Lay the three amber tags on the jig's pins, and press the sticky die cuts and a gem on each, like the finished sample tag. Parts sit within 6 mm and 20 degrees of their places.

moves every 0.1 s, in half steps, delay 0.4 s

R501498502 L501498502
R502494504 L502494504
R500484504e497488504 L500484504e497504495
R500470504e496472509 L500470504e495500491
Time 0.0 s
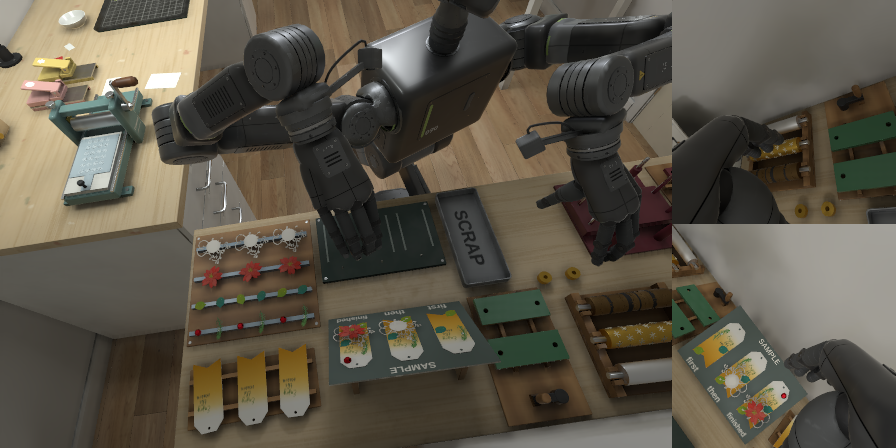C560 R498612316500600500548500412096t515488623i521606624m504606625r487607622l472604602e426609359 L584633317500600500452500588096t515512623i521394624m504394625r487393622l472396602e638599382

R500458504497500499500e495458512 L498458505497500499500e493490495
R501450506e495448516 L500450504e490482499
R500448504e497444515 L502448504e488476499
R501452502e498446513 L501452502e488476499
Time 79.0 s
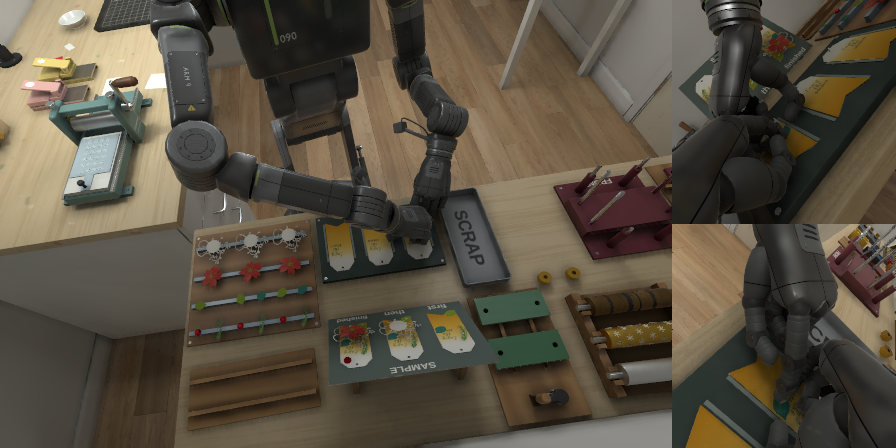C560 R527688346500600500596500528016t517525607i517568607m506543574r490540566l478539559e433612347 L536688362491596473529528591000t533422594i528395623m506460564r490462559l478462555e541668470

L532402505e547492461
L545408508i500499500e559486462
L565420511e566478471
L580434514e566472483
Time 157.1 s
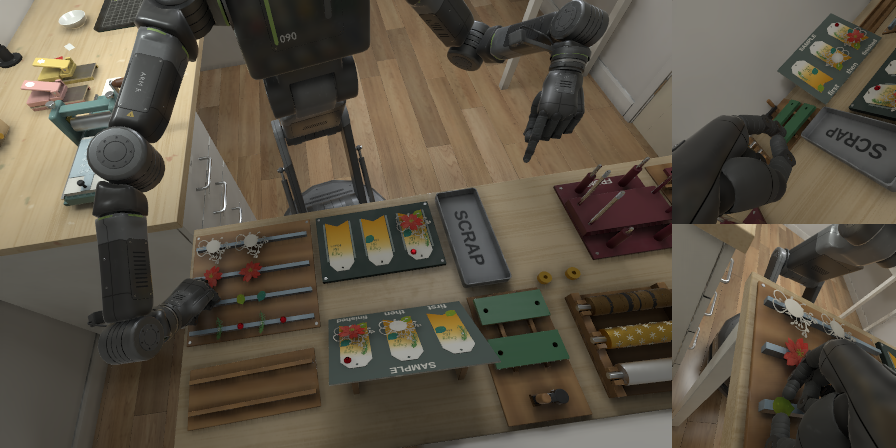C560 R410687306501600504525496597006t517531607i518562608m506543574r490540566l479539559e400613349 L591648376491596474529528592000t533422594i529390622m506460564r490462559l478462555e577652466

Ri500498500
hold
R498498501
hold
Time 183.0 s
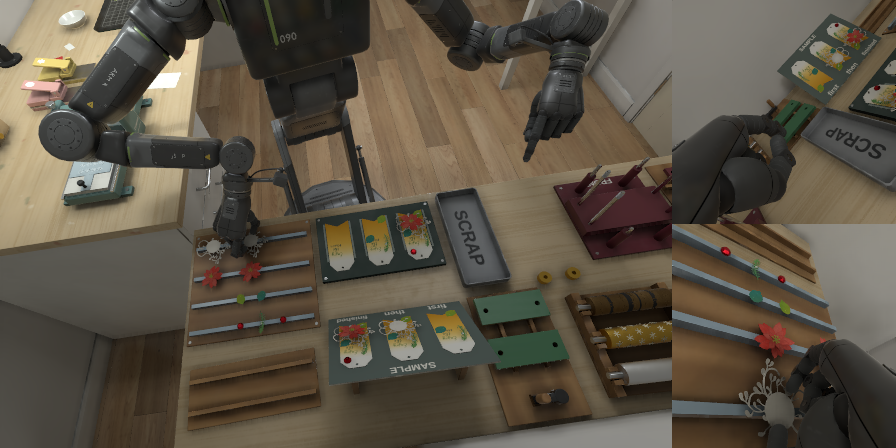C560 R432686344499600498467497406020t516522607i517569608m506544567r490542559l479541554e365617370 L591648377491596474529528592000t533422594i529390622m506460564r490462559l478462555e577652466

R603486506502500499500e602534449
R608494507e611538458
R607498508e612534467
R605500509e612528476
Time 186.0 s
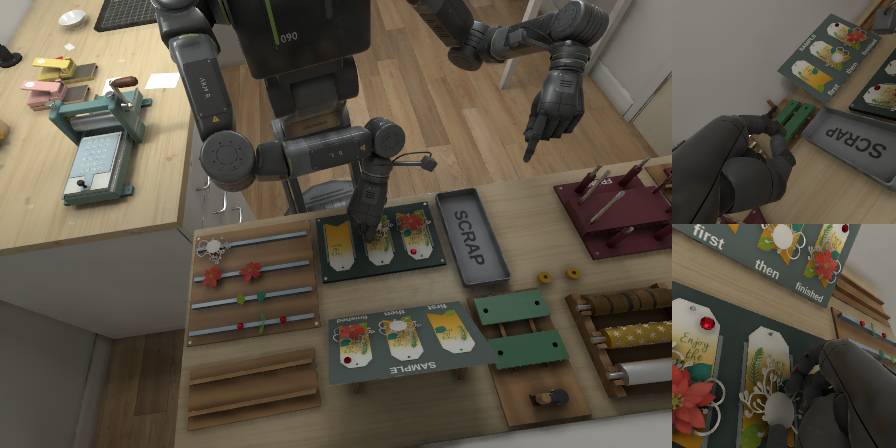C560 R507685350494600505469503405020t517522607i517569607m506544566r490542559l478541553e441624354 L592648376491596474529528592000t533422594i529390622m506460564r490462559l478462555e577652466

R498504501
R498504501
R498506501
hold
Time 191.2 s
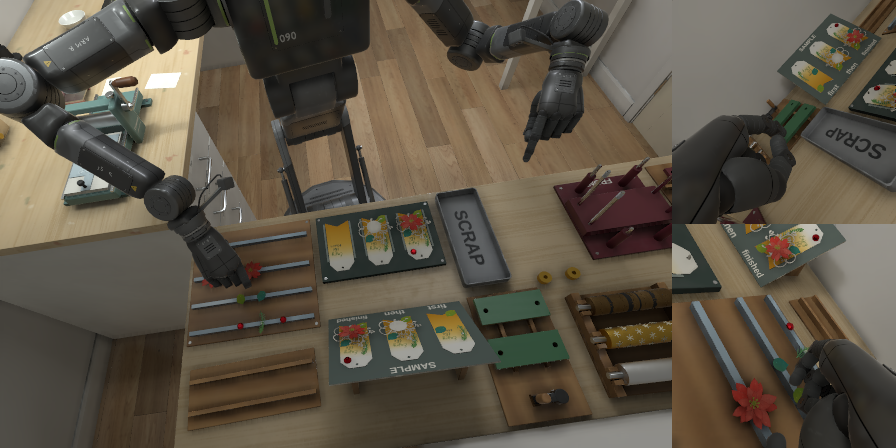C560 R432680322503600496562495422031t515515607i516578607m506544574r490540566l479539559e354595375 L591648376491596474529528592000t533422594i529390622m506460564r490462559l478462555e577652466

hold
hold
R510514506
R517528511
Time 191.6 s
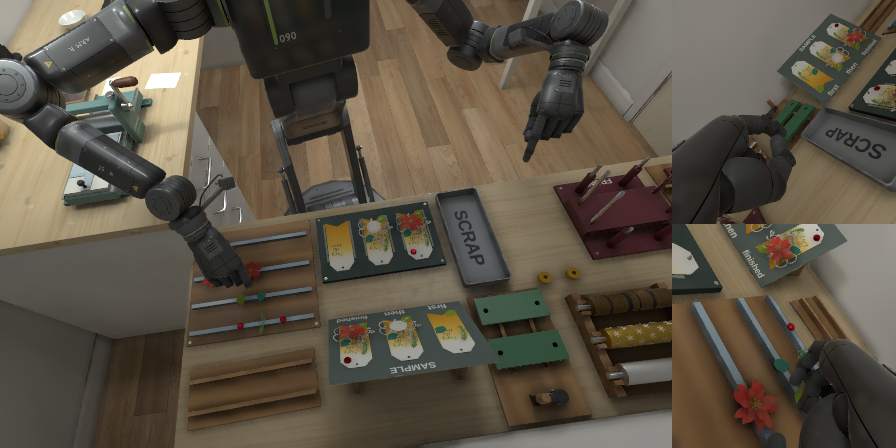C560 R432680322503600496562495422031t515515607i516578607m506544574r490540566l479539559e355595375 L591648376491596474529528592000t533422594i529390622m506460564r490462559l478462555e577652466

R514528509
R505518502
R500510500
R498506501
R500502500
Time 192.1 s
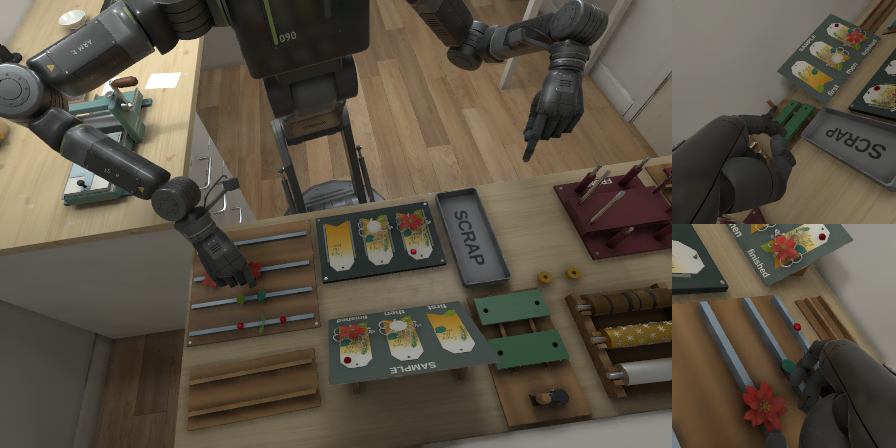C560 R434683324503600496562495422031t515515607i516578607m506544574r490540566l479539559e356597373 L591648377491596474529528592000t533422594i529390622m506460564r490462559l478462555e577652466

R500500500
hold
Rt501503499i500497500
Rt501505499i501495500
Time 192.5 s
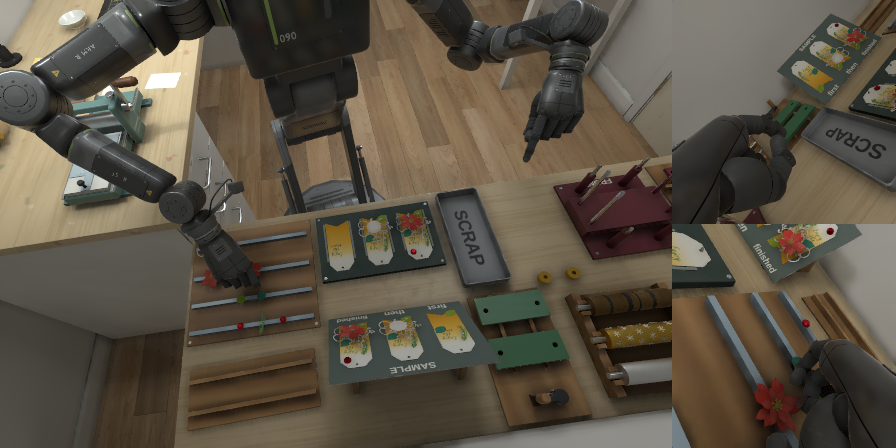C560 R434686324503600496562495422031t515515607i516578607m506544574r490540566l479539559e357598373 L591648376491596474529528592000t533422594i529390622m506460564r490462559l478462555e577652466

hold
Rt501505500i501495500
Ri500495500
hold
Ri500496501
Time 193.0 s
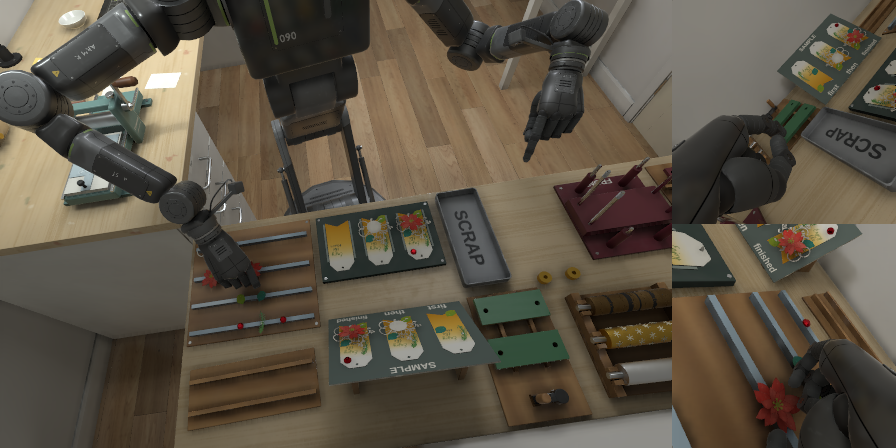C560 R434686324503600496562495422026t516519606i516575607m506544574r490540566l479539559e357599373 L591648376491596474529528592000t533422594i529390622m506460564r490462559l478462555e577652466

Rt500501500i501496501
Rt500503500i501495500
Rt500504500i500495500
Rt501504500i500499500
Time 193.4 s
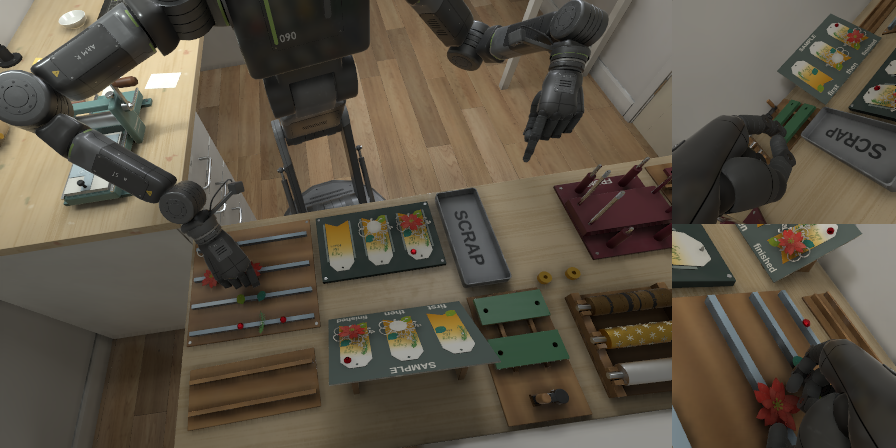C560 R434686324503600496562495422019t517523606i517570607m506544574r490540566l479539559e357599373 L591648376491596474529528592000t533422594i529390622m506460564r490462559l478462555e577652466

Rt500500499i500499499
Rt501502499i501496498m500500498r500500498l500500498
Rt500502499m500500497r500500497
Rm500500497r500500497l500500497
Rt500503499m500500497r500500497
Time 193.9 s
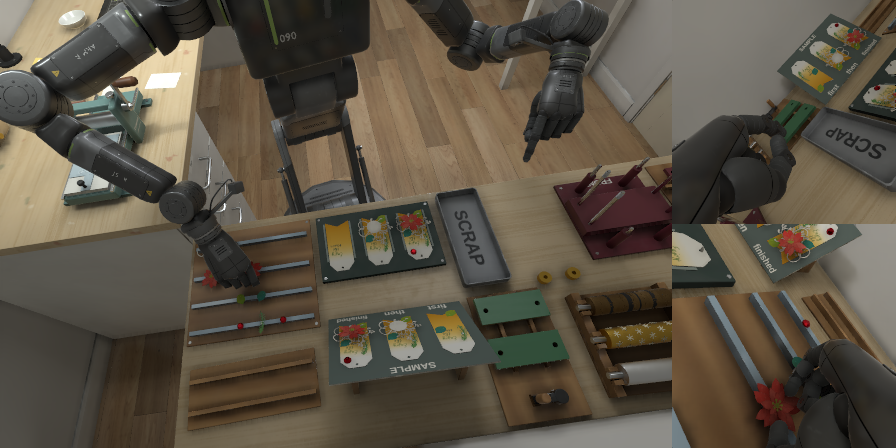C560 R434686324503600496562495422014t517525607i517566608m506544574r490540566l479539559e357598373 L591648376491596474529528592000t533422594i529390622m506460564r490462559l478462555e577652466

Ri501495499m500500497r500500497l501501498
Rm500500497r500500497l501501498
hold
Rm500500498r500501498l500500498
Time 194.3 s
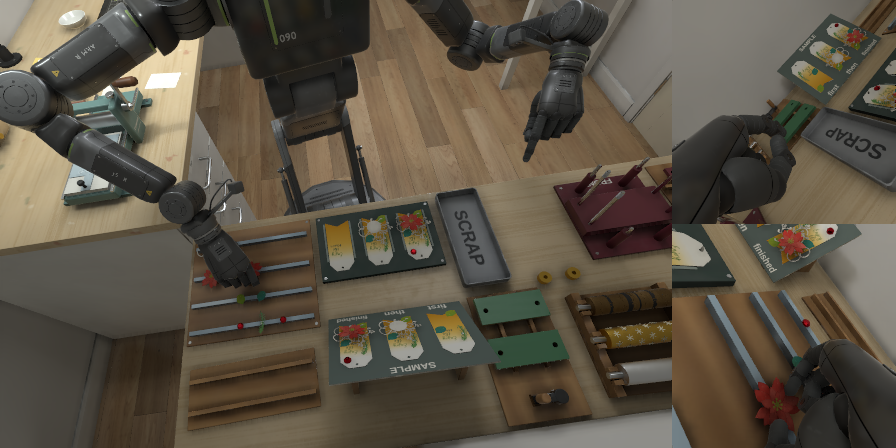C560 R434686324503600496562495422014t517526607i518566608m506544571r490540564l479539557e357598373 L591648376491596474529528592000t533422594i529390622m506460564r490462559l478462555e577652466

hold
R500498500
hold
R502494499
R505480502
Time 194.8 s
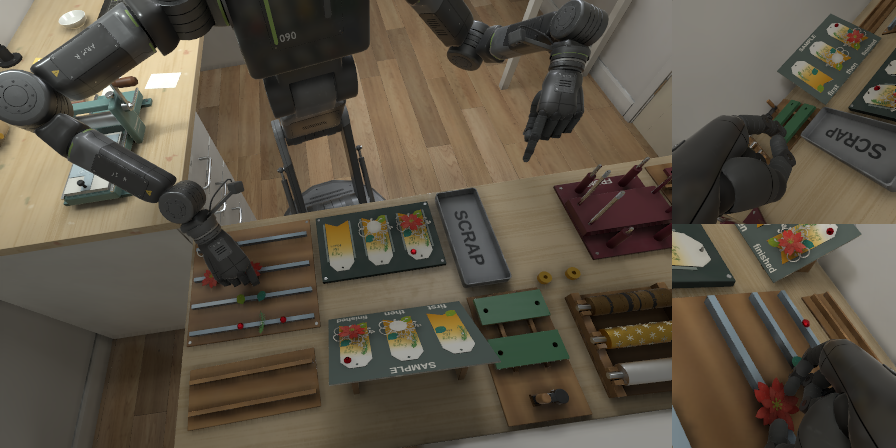C560 R434686324503600496562495422014t517526607i518566608m506544567r490541559l479540554e357598373 L591648377491596474529528592000t533422594i529390622m506460564r490462559l478462555e577652466

R516464505500504500500
R540460515501510502500e512494484
R565462524503516501500e531500465
R587474530503522501500e549514448
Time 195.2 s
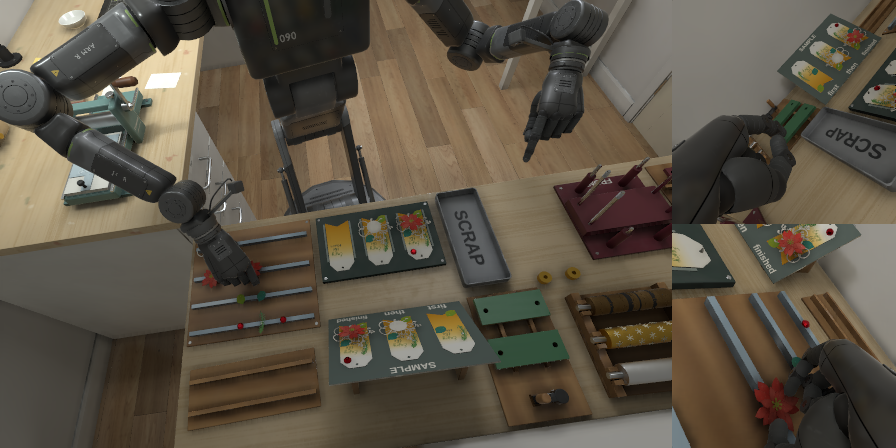C560 R435685324503600496562495422014t518526607i518566609m506544567r490541559l479540553e357598373 L591648376491596474529528592000t533422594i529390622m506460564r490462559l478462555e577652466

R599486536501528502500e572530436
R602496538501530502500e592536430
R601498539501530502500
R601500539503532501500
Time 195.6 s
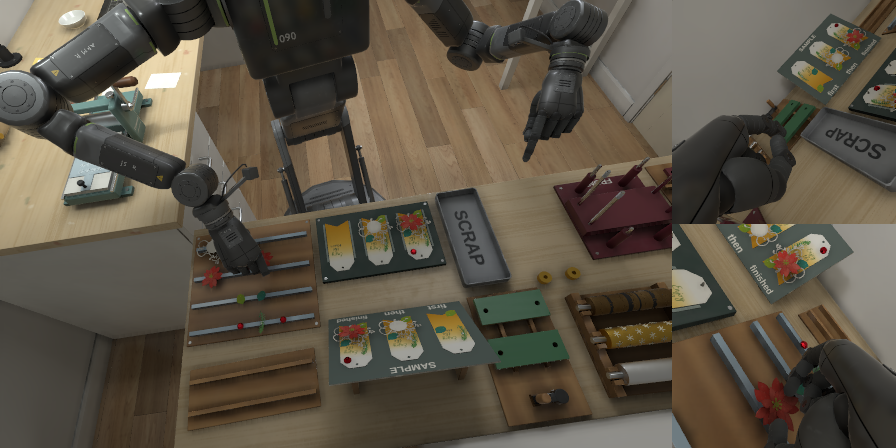C560 R444678328502600497555496416014t518526607i518566609m506544567r490541559l479540553e359597370 L591648377492596474529528592000t533422594i529390622m506460564r490462559l478462555e577652466

R600500537503534501500
R599500536503532501500e634540462
R598498538501530502500e636534474
R595498537500528500500e632532488
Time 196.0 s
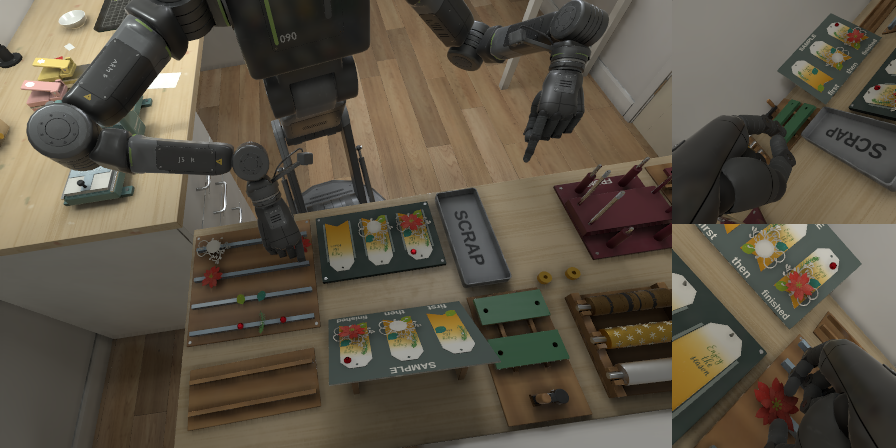C560 R466677336501600498536498407014t518526607i518566609m506544567r490541559l479540553e377604356 L591648376492596474529527592000t533422594i529390622m506460564r490462559l478462555e577652466

R592500537500526500500e625532501
R580506530502522499500e608530510
R564512527502516499500
R541520517500510500500
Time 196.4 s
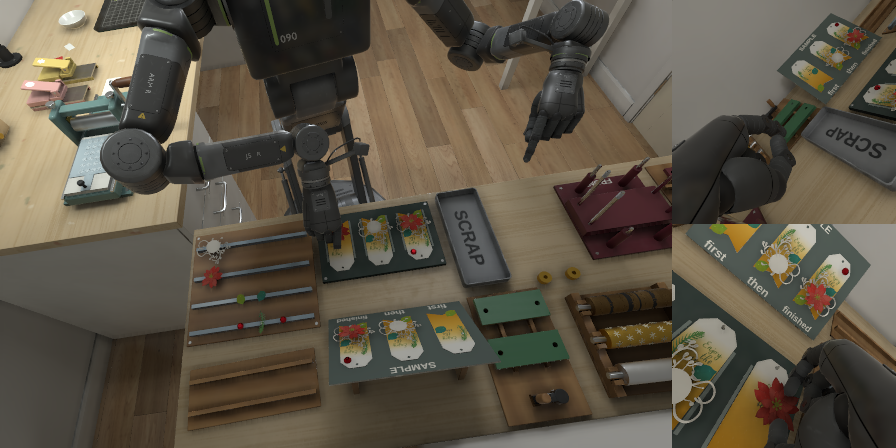C560 R487677344500600499513499401014t518526607i518566609m506544567r490541559l479540553e405613348 L592648376491596474529528592000t533422594i529390622m506460564r490462559l478462555e577652466

R521526509
R506516503
R501506502
hold
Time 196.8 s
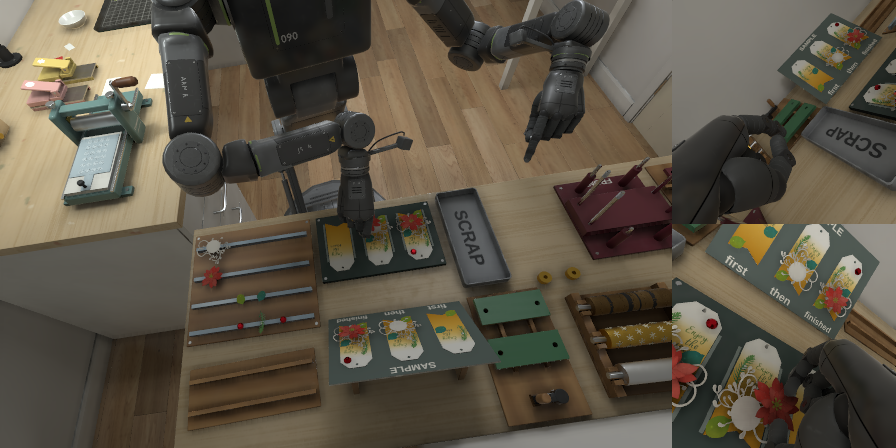C560 R503679350500600500498500400014t518526607i518566609m506544567r490541559l479540553e428620349 L592648376491596474529528592000t533422594i529390622m506460564r490462559l478462555e577652466

hold
hold
hold
R496498500
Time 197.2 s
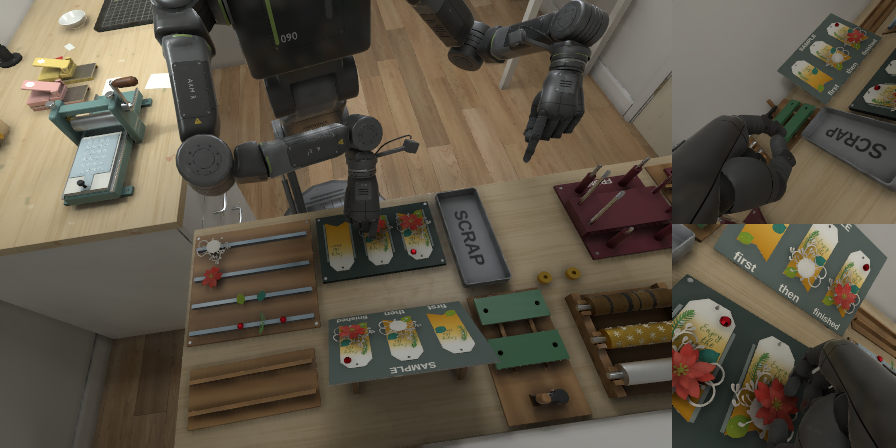C560 R505682351500600500497500400014t518526607i518566609m506544567r490541559l479540553e432622351 L591648376491596474529528592000t533422594i529390622m506460564r490462559l478462555e577652466

R493498499
hold
R497498499
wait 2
R501506502497500506500
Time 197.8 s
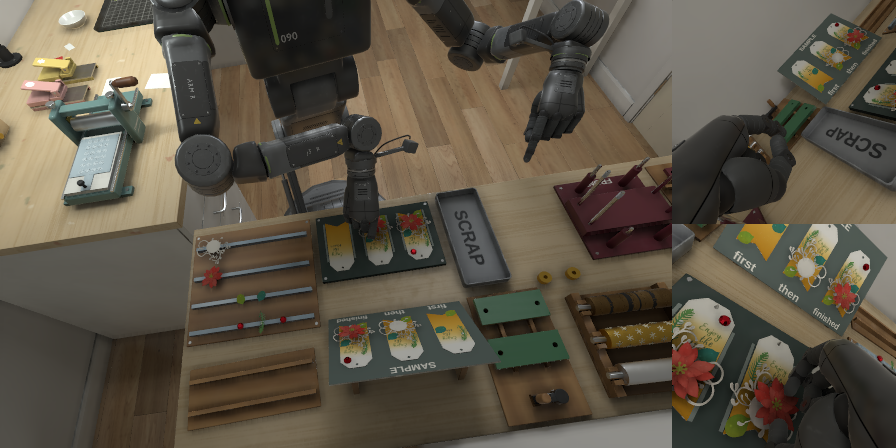C560 R505682351500600500497500400014t518526607i518566609m506544567r490541559l479540553e431622351 L592648376491596474529528592000t533422594i529390622m506460564r490462559l478462555e577652466

R501514502495498512500
R499516503497498511500
R498512501
R498508501
R498506501
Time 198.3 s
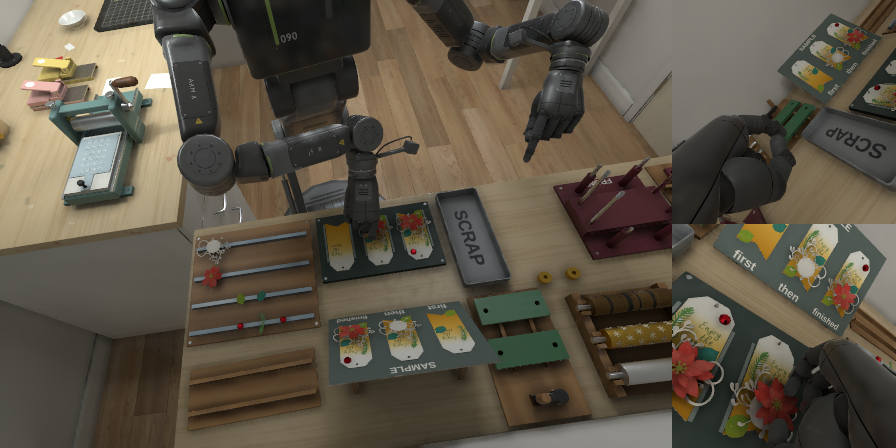C560 R505683351497600499498498400014t518526607i518566609m506544567r490541559l479540553e432622351 L591648376491596474529528592000t533422594i529390622m506460564r490462559l478462555e577652466

R497504499
R498504501
hold
R498506501
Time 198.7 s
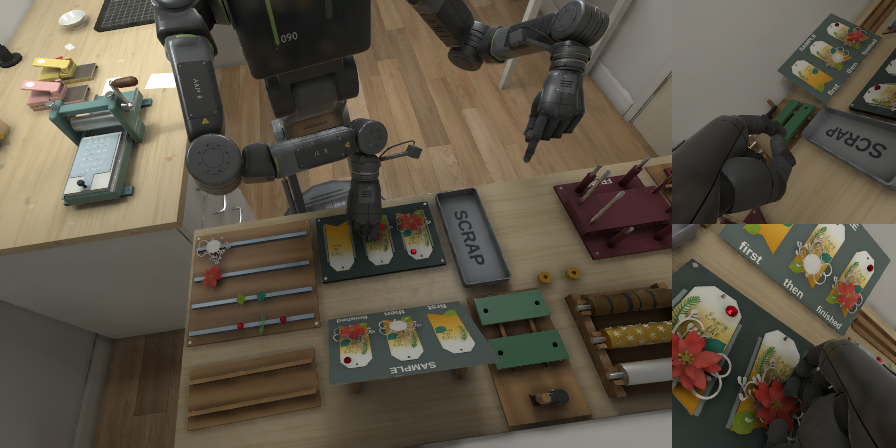C560 R505686351493600498498498400014t518526607i518566609m506544567r490541559l479540553e435624352 L592648376491596474529528592000t533422594i529390622m506460564r490462559l478462555e577652466

hold
hold
R497502499
R497498499
Rt500500499i500499499m500500501r500500501l500500501
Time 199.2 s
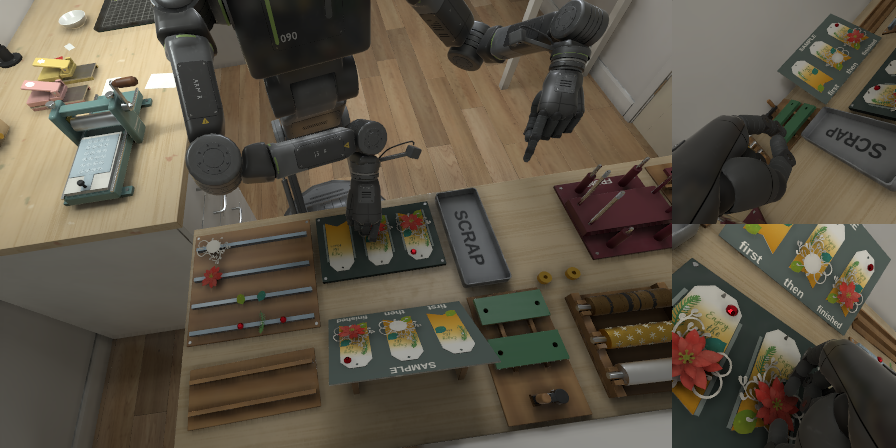C560 R505686351494600497498497400013t518526607i518565608m506544567r490541559l479540553e435624352 L591648377491596474529528592000t533422594i529390622m506460564r490462559l478462555e577652466

Rt498495500i499506499m500500505r500498503l500500503
Rt498492500i498510499m500500506r500499506l500499503
R498498501t498492500i498511500m500500506
Rt500495500l500500502
Ri500502500r500500502
Rl500500502
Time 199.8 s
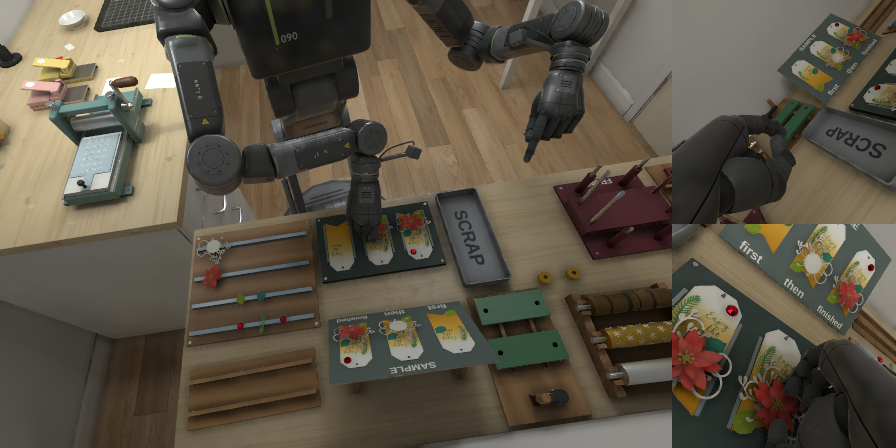C560 R505686351494600498498497400015t517525607i518566608m506544568r490541560l478540555e434624352 L592648376491596474529528592000t533422594i529390622m506460564r490462559l478462555e577652466

hold
hold
R498494501l501500501
R498490501501498497500e500490496
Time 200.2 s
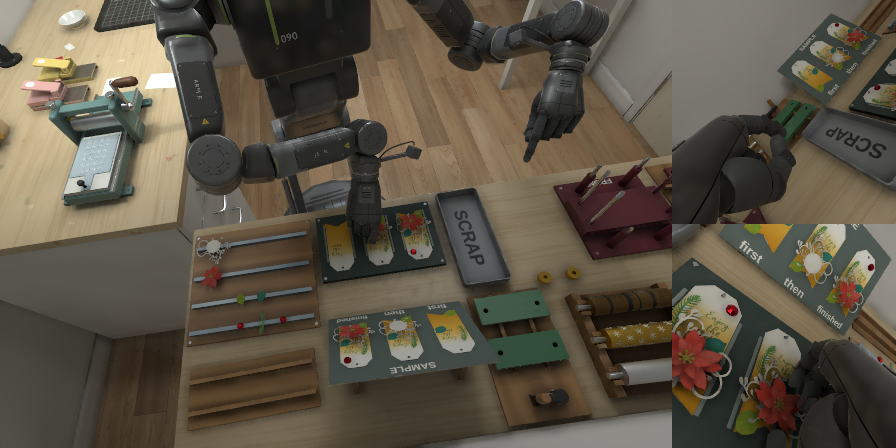C560 R505686351493600498498497400028t516517607i516576607m506544574r490540566l478540558e435624352 L592648376491596474529528592000t533422594i529390622m506460564r490462559l478462555e577652466

R496486502504500491500
R496488505509500486500
R499492514510500490500
R503494523512500496500
R504496525509500500500
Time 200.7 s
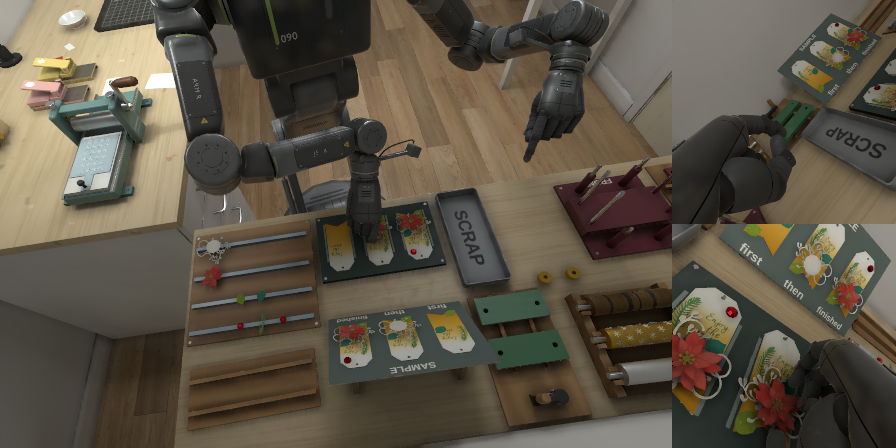C560 R505685351495600498499498400028t516517607i516576607m506544574r490540566l479539559e434623352 L592648376491596474529528592000t533422594i529390622m506460564r490462559l478462555e577652466

R504498520507500501500
R501502511504500500500
R497506504
R496508500
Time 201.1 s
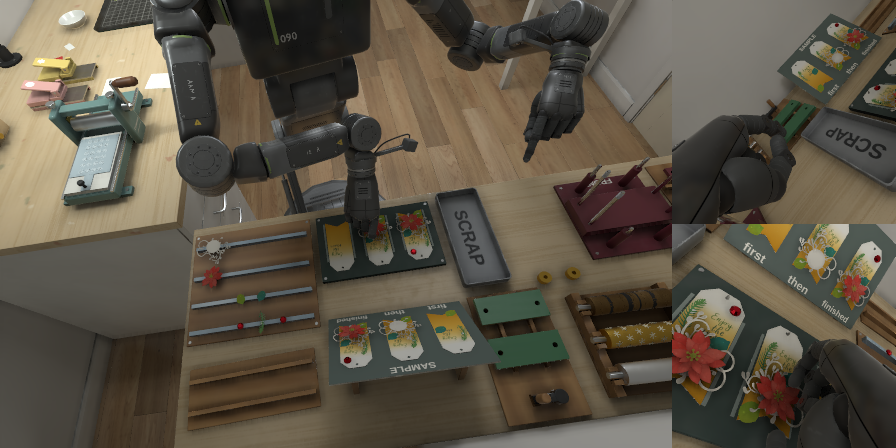C560 R506683354501600506499506400028t516517607i516576607m506544574r490540566l479539559e431623352 L591648376491596474529528592000t533422594i529390622m506460564r490462559l478462555e577652466

R497508499
R498510501
R499512503
Ri499501502
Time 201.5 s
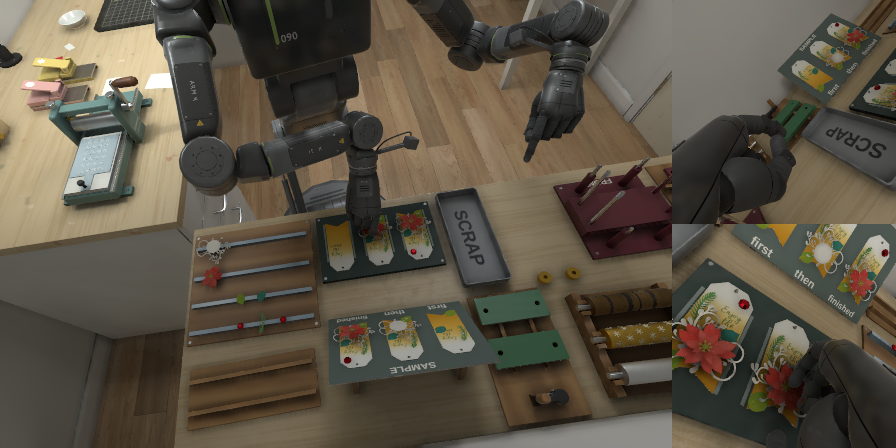C560 R506684357501600508499508400028t516517607i516576607m506544574r490540566l479539559e432625352 L592648376491596474529528592000t533422594i529390622m506460564r490462559l478462555e577652466

R499510503i499502503
hold
Ri499503504
R499508503
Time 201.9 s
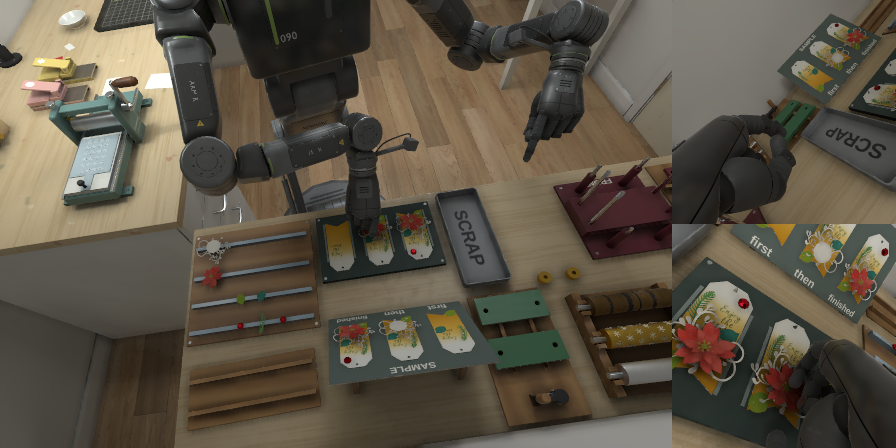C560 R506685356501600507498507400027t516517607i517575605m506544574r490540566l479539559e432625353 L591648377491596474529528592000t533422594i529390622m506460564r490462559l478462555e577652466

R499504503i499503505
R496496502t500503500i499500504
R487478493t501509500i501493502e490482490
R473462480503498501500t501508500i501497500
R449458459500498500500t500503499i501497498m500500498r500501498l500500499
R426470442498496501500t500500499i500498498m500500497r500500497l500500497
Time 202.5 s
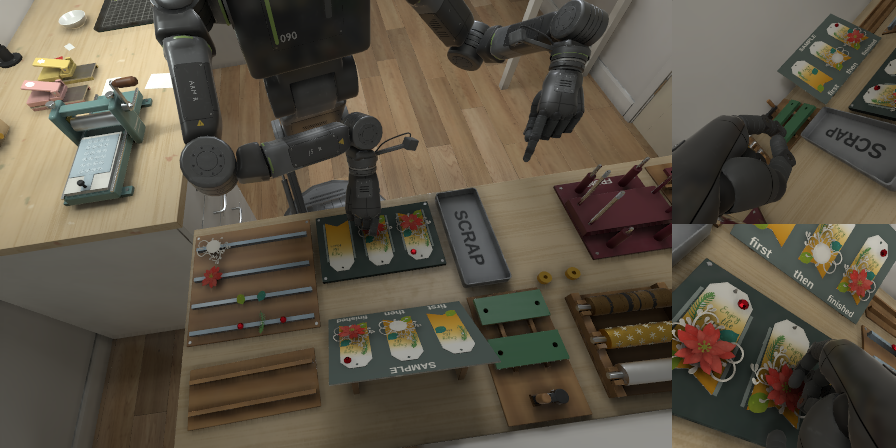C560 R506685356501600507498507400027t516517607i516575607m506544574r490540566l479539559e432625353 L591648377491596474529528592000t533422594i529390622m506460564r490462559l478462555e577652466

R415484430497496499500t500499500i500495500m500500501r500500501l500500501e404466486
R414492428497496499500t500502500m500500502r500500502e401466494
R412498429496494500500t500504500i500496500e402470503
R411498428496494500500i500498500e404472511
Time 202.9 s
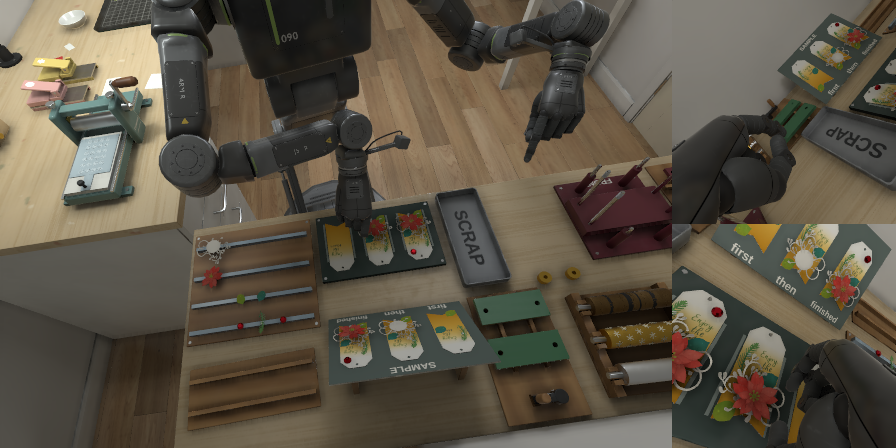C560 R499678351500600507500507400018t517524606i517571608m506544573r490540565l479540559e426621350 L592648376491596474529528592000t533422594i529390622m506460564r490462559l478462555e577652466

R411500428496494500500t500500499r500500499e405474517
R412498429496494500500t500501499i500497499m500500497r500500497l500500498e414474521
R410498430496496500500t501500500i500499500m499500500r500500499l500499500e418474526
R411498428497496499500t500501500i500498499m500500499l500500499e425476529
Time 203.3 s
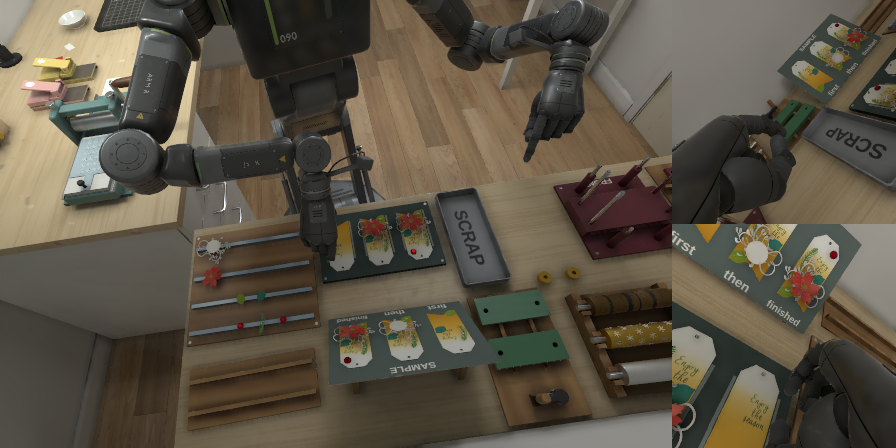C560 R481677335500600505504505400013t517527606i517566608m506544574r490540566l479539560e405614348 L592648376491596474529528592000t533422594i529390622m506460564r490462559l478462555e577652466

R410498426497494499500t501501501i500501501m500500502r500500501l500500501e431480532
R411498428496494500500t500501501m500500501r500500501e439478530
R412498429495496498500e450482529
R418500433495496498500e460482524
